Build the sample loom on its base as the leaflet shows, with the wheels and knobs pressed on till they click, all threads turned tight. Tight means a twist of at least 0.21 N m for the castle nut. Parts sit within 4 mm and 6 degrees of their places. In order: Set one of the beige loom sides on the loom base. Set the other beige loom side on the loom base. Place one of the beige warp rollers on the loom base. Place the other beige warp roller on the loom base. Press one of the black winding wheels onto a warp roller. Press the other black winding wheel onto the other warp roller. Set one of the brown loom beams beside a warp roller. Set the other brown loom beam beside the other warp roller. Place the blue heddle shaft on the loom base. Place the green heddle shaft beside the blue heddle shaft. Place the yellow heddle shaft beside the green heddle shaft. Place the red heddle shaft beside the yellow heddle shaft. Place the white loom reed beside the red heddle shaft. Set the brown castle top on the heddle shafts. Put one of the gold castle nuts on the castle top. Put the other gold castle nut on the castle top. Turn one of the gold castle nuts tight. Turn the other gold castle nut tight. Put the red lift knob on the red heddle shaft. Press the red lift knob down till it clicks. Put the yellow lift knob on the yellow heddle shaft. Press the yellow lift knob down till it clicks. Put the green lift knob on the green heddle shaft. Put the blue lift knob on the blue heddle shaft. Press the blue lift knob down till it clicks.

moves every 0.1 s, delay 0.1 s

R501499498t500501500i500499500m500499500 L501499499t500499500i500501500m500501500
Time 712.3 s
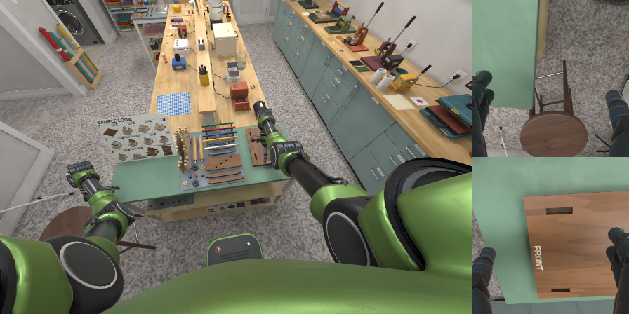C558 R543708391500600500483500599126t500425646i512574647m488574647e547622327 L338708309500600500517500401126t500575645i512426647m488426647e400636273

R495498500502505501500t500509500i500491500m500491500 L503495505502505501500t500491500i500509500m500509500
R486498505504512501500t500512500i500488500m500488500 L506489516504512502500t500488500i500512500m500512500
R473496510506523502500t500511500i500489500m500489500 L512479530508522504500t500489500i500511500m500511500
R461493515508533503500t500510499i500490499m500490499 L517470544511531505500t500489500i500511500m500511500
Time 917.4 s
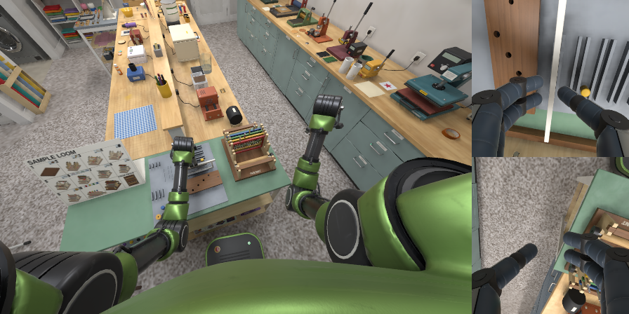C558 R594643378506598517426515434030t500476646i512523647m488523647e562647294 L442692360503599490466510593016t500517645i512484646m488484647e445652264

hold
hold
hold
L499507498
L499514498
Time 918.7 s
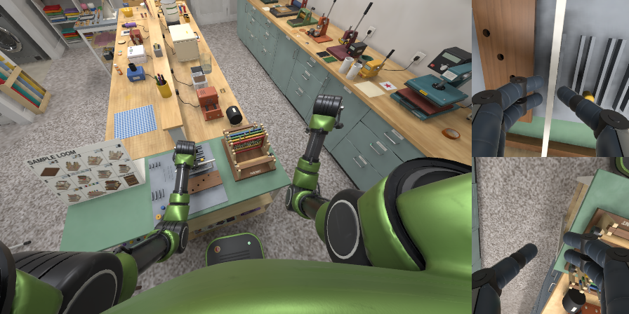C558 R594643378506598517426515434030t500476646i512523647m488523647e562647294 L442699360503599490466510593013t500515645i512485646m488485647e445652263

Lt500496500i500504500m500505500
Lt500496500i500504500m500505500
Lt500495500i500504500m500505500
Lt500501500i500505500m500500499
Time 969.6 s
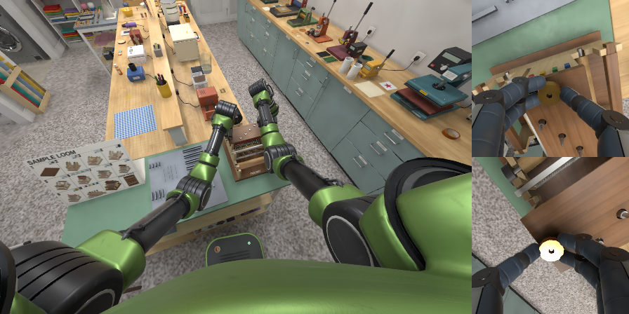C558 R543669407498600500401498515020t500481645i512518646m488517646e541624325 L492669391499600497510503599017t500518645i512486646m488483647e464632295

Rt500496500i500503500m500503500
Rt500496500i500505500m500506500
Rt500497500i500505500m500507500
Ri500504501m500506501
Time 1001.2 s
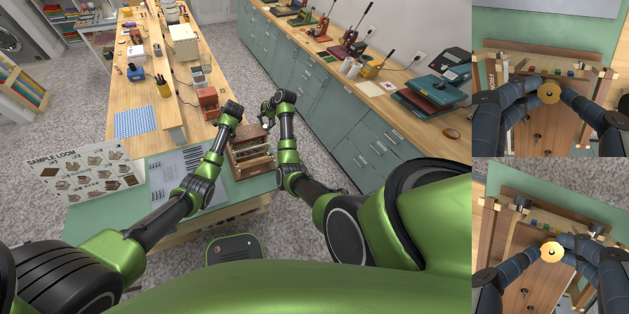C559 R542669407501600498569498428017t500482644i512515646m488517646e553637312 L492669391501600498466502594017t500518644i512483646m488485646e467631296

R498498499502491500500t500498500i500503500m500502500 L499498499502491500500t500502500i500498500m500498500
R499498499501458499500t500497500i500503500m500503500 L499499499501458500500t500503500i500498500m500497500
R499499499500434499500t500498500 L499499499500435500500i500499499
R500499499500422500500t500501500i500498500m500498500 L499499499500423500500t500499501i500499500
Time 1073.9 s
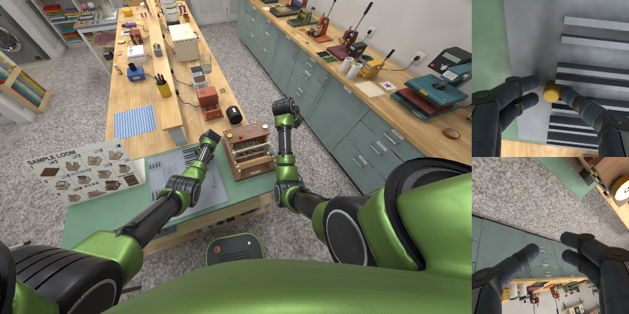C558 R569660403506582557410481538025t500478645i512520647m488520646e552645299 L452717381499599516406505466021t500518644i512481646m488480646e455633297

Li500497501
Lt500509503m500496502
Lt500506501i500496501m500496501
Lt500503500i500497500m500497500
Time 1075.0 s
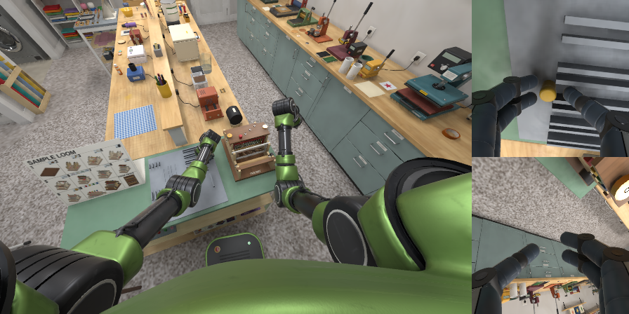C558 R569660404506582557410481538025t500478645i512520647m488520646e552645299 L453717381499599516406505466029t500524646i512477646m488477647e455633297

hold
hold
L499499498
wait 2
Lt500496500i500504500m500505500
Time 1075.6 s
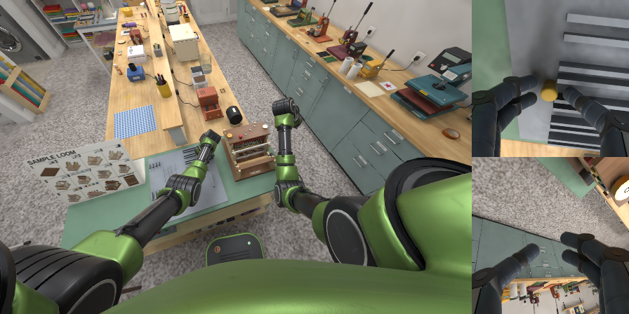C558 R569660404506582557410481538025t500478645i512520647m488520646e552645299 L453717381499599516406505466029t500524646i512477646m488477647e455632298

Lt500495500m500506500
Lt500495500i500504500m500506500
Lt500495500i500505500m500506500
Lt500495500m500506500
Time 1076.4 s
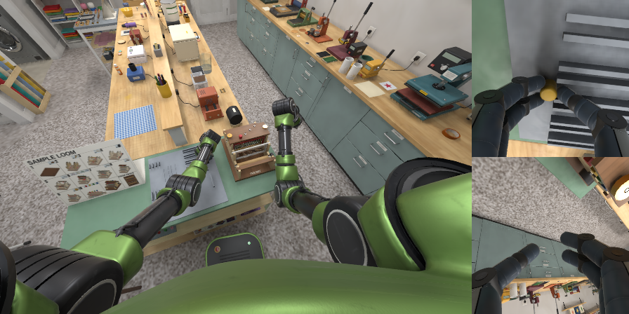C558 R569660404506582557410481538025t500478645i512520647m488520646e552645299 L453717382499599516406505466012t500515646i512486647m488487648e455632298

Lt500487495i500507497m500511496
Lt500483493i500510496m500514495
Li500511495
hold
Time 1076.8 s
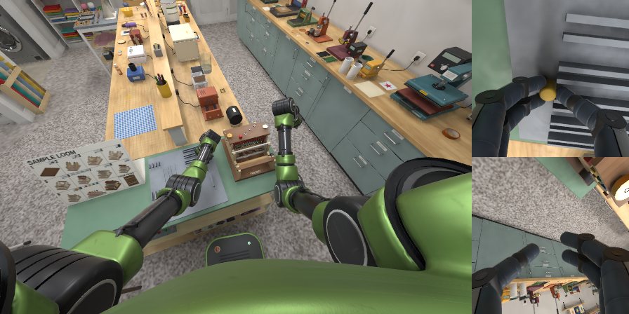C558 R569660404506582557410481538025t500478645i512520647m488520646e552645299 L453717381499599516406505466009t500514645i512486646m488488647e455632298

hold
R509491500 L500486499
R520484502 L501473499500502500500
R533474505 L508455501499508500500
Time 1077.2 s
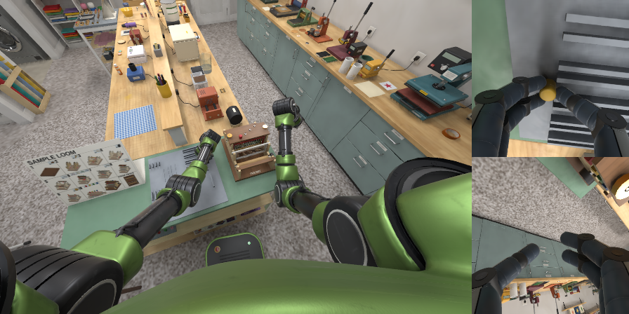C558 R570660404506582557410481538025t500478645i512520647m488520646e552645299 L453716381499599516406505466009t500513645i512487646m488488647e455633297

R540469506 L516442503497514500500
R541469506 L526433504497520500500t500484493i500513495m500514494
R535473505 L533427506498522500500t500482491i500514494m500516493
R524482503 L539426506499524499500t500480490i500516493m500517492
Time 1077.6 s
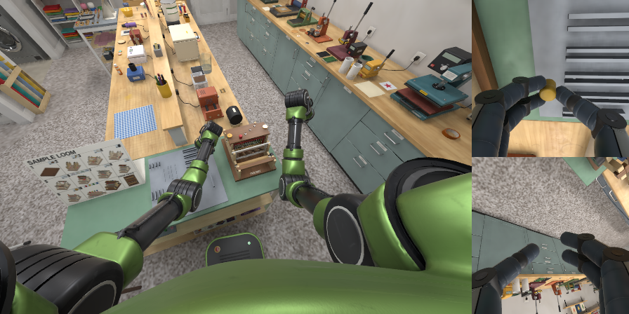C558 R582651406506582557410480538025t500478645i512520647m488520646e556643304 L458699383502599514402505479009t500513645i512487646m488488647e456635294

L543426506499524499500
L547428506500525499500
R500497498 L551431507500524499500t500481491
L558438508501524499500
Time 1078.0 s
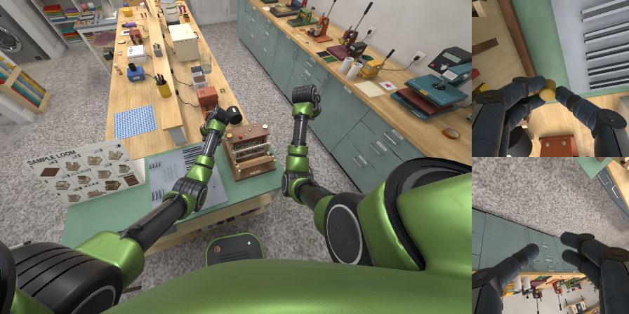C558 R586648407506582557410481538025t500478645i512520647m488520646e559641306 L471677385506599513400505505008t500513645i512487646m488488647e461634294

L565446510501524498500t500483492i500514494m500515493
L571458513501524498500t500487495i500511496m500512495
L575468516502524499500
L572479518502523499500
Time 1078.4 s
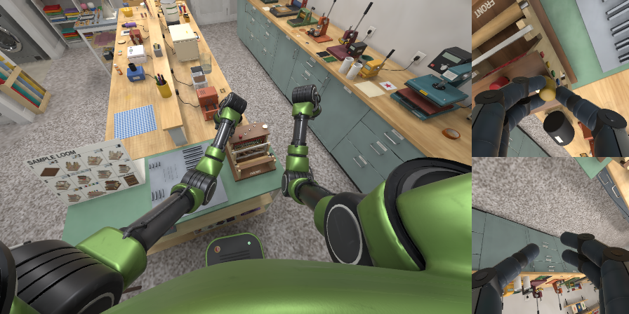C558 R586648407506582557410481538025t500478645i512520647m488520646e559641306 L491661389510599511405507529009t500513645i512487646m488488647e469628299

L566488516502521500500t500486494
L548499512501517500500t500484493i500513495m500514494
L531507508501512500500t500482492i500514494m500516494
L515509504t500480490i500516493m500517492
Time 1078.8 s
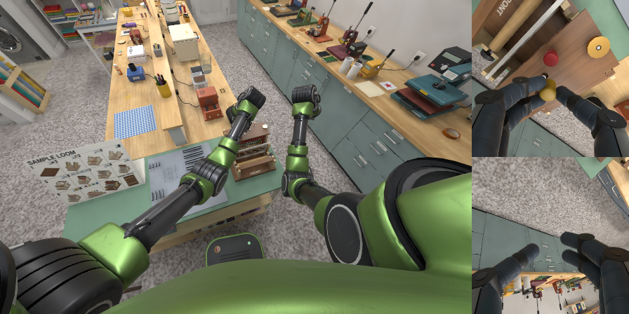C558 R586648406506582557410481538025t500478645i512520647m488520646e558641306 L509657394512599510412506548009t500513645i512487646m488488647e479618303

Lt500483492i500514494m500515494
L501503499t500487494i500511495m500512495
hold
L499500498
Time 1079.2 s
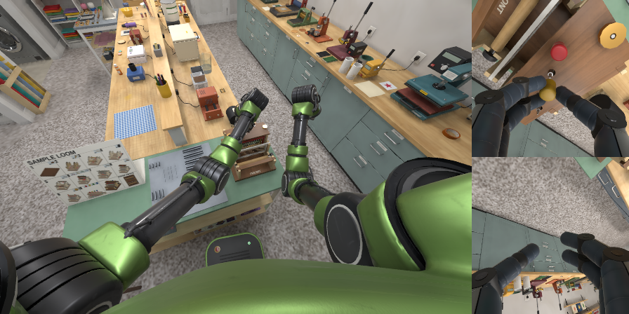C558 R586648406506582557410481538025t500478645i512520647m488520646e558641306 L513660395513599510415506553008t500513645i512487646m488488647e480616304

Li500511496
L499500498
L499507499
L499514499501500501500
L499518499
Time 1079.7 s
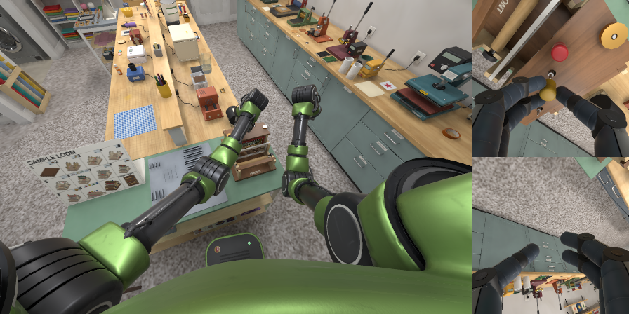C558 R586648406506582557410481538025t500478645i512520647m488520646e558641306 L513660395513599510415506553009t500513645i512487646m488488647e480616304

L499517498
L499512498
hold
hold
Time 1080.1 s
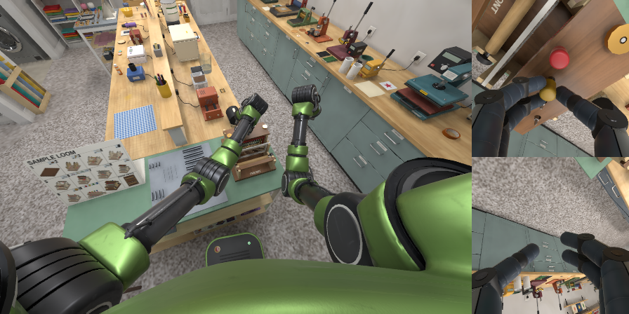C558 R586648406506582557410481538025t500478645i512520647m488520646e558641306 L513666395512599511415504553009t500513645i512487646m488488647e480617303

hold
hold
hold
L499503498
L499507498
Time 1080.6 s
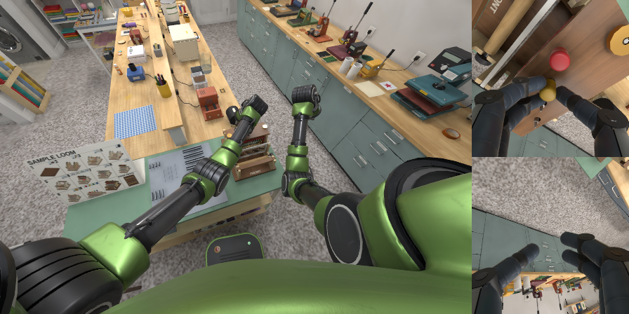C558 R586648406506582557410481538025t500478645i512520647m488520646e558641306 L513667395512599511415504553009t500513645i512487646m488488647e480617303

L499511498t500486494i500512495m500513495
L499514498t500484493i500514494m500515494
L499514498t500482492i500515494m500516493
Lt500481492i500515494m500517493
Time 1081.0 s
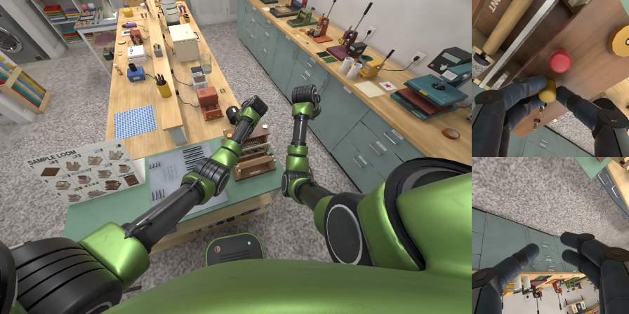C558 R586648407506582557410481538025t500478645i512520647m488520646e558641307 L513668396512599511415504553007t500513644i512488645m488489647e480617304

Lt500483492
L499505498m500511495
hold
hold
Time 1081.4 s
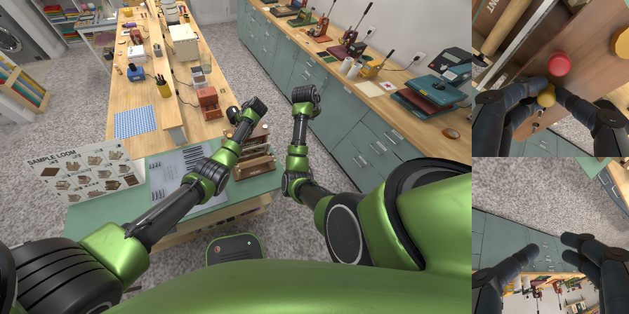C558 R586648407506582557410481538025t500478645i512520647m488520646e558641306 L513669396512599511415504553003t500511644i512488645m488493645e481617304

hold
L499502498t500476486i500521490m500517491
L499499498t500480490i500517493m500514493
Lt500493497i500506498m500505498
Lt500501500i500499500m500499500
Lt500503500i500498500m500498500
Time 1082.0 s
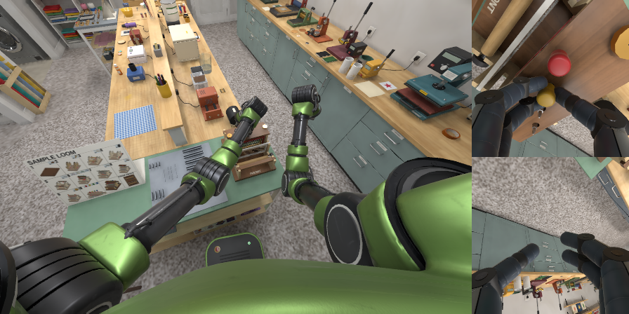C558 R586648407506582557410481538025t500478645i512520647m488520646e558641306 L513669396512599511415504553003t500510643i512488645m488493645e480617304

Lt500503500i500497500m500497500
Lt500504500i500496500m500496499
Lm500495500
Li500498500
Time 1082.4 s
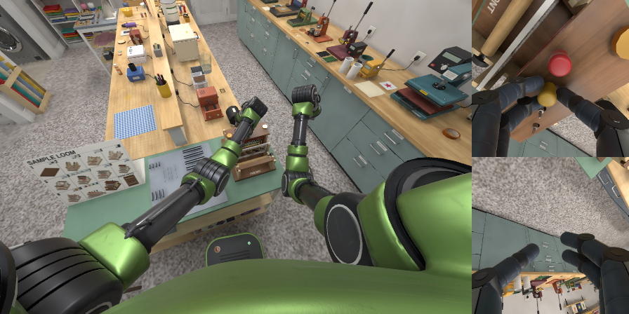C559 R586648406506582557410481538025t500478645i512520647m488520646e558641306 L513669395512599511415504553011t500515644i512484645m488490645e480617303

L499497498i500500501
L499491499i500502500
L499483499
L499478499499500501500
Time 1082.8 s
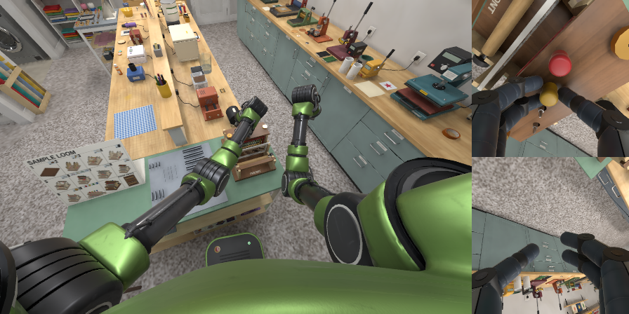C558 R586648406506582557410481538025t500478645i512520647m488520646e558641306 L513668395512599511415504553014t500516644i512484645m488487645e480617303

L499478498497500503500i500501500m500498500
L499483498495500505500m500496500
L500489498494500507500t500502501i500498501m500496501
L500493499493500508500m500496501
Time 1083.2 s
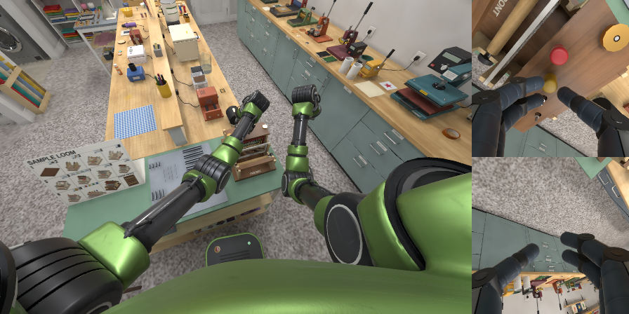C558 R586648406506582557410481538025t500478645i512520647m488520646e558641306 L513663395510599509415504553015t500517644i512485645m488485645e481614305

L500495499493500509500t500503501i500497501
L499495498494500507500t500502501i500498501
hold
hold
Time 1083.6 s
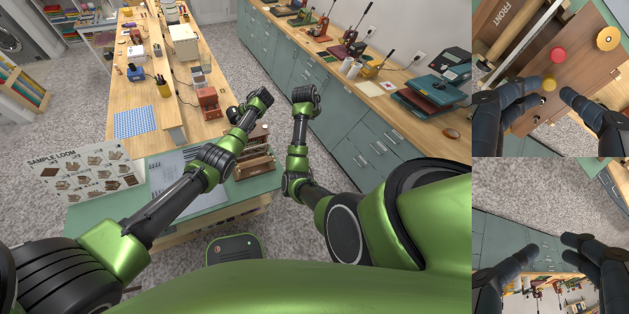C559 R586648406506582557410481538025t500478645i512520647m488520646e558641306 L513662395501600501415500552020t500519645i512482646m488482646e485605309

Lt500497500i500503500m500503500
Lt500496500i500505500m500504500
Lt500496500m500504500
Lt500496500i500505500m500504500
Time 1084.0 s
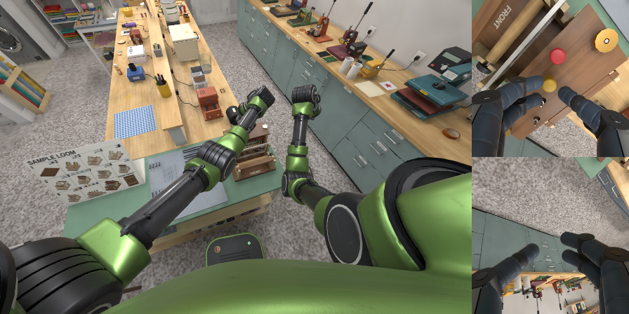C558 R586648406506582557410481538025t500478645i512520647m488520646e558641306 L513661395499600500415500553015t500517645i512485646m488484646e486603310

Lt500496500i500505500m500504500
L499499498t500496500i500505500m500504500
Lt500496500i500505500m500504500
Lt500496500i500505500m500504500
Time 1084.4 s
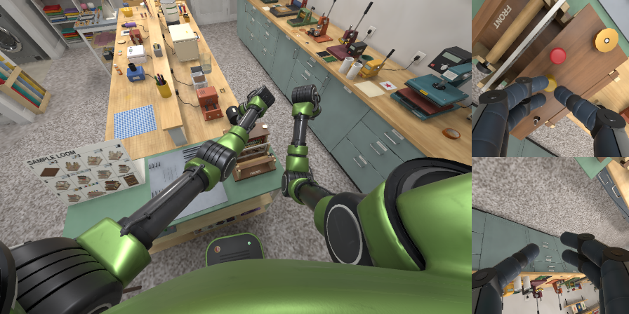C558 R586648406506582557410481538025t500478645i512520647m488520646e558641306 L513661395499600500415500553006t500512645i512490647m488489646e486602310

Lt500496500i500505500m500504500
Lt500496500i500504500m500505500
Lt500499500i500501500m500501500
Lt500492496i500507497m500506497
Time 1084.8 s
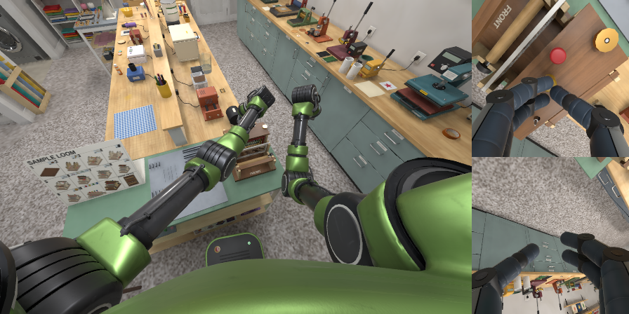C558 R586648406506582557410481538025t500478645i512520647m488520646e558641306 L513661395499600500415500553000t500508645i512495647m488493647e486602310

Lt500482490i500515492m500514493
Lt500473482i500522487m500522488
Lt500480488i500517491m500516492
Lt500488493i500512494m500510495
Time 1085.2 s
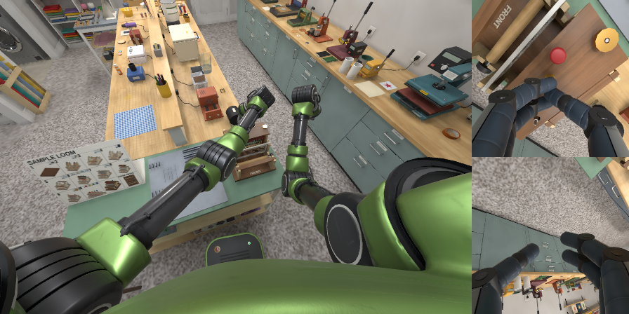C558 R586648406506582557410481538025t500478645i512520647m488520646e558641306 L513661395499600500415500553000t500502642i512499645m488498644e486602310

Lt500496498i500505498m500504498
Lt500502501i500501500m500499501
Lt500505502i500497501m500496502
hold
L498498497m500497501
Lt500503501
Li500498501
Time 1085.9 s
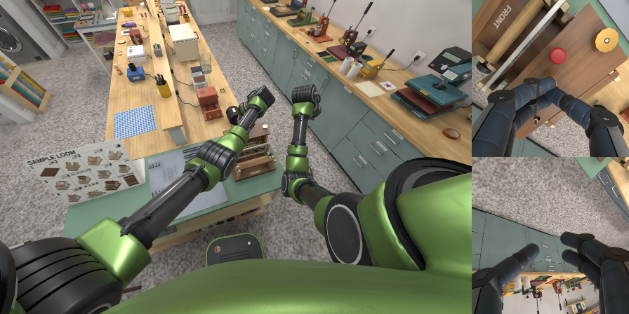C558 R586648406506582557410481538025t500478645i512520647m488520646e558641306 L513661395499600500415500553000t500504643i512497645m488495646e486602310

hold
hold
L498503498i500499500
L498506498m500501500
L498509498t500490495i500509496m500509496
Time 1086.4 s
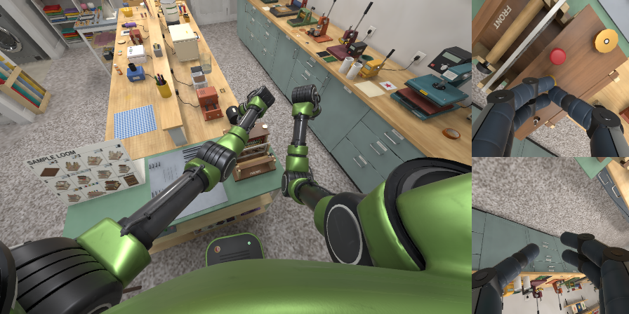C558 R586648406506582557410481538025t500478645i512520647m488520646e558641306 L513661395499600500415500553000t500506643i512496646m488494646e486603310

L499510498t500479487i500518490m500518490
L499511497t500476484i500520488m500520488
L498511497t500484490i500513492m500513493
L498510497t500493496i500507497m500506498
